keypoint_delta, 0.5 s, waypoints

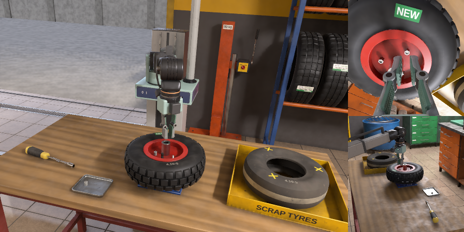R 3 421 839, 0 100 0, 88 0 48, 13. Base. Camera 586, 2 39 92, 100 -5 0

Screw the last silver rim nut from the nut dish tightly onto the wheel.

R428476474533500478467500523 B500500500
